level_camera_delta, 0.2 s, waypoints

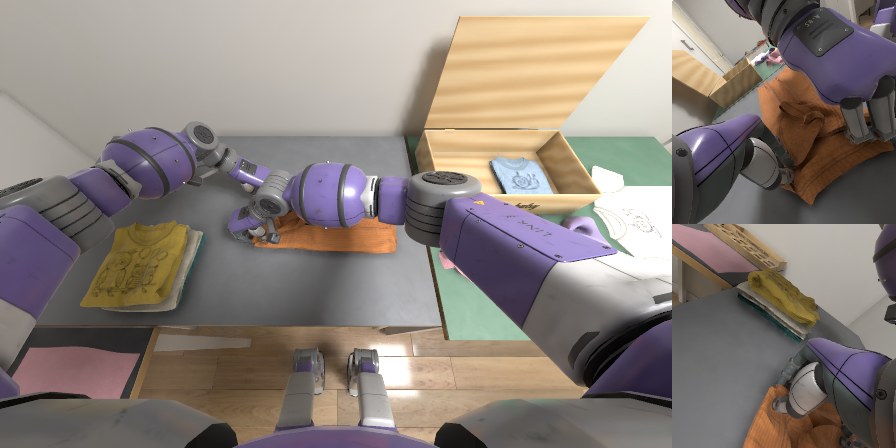R -219 553 249, 0 100 0, -100 0 5, 13, tips 15 31 125, 21 61 125, 4 57 125, -13 53 122. L -209 553 379, 1 100 0, -100 1 5, 3, tips 15 -37 124, 21 -54 126, 4 -57 125, -12 -57 122. Base. Head 0 62. Camera 571, 0 88 47, 100 0 0

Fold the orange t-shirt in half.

R502503501500500500490t500507500i500496501m500495500r500494499 L500503500500500501497t500496500i500506499m500505500r500505500 B500500500
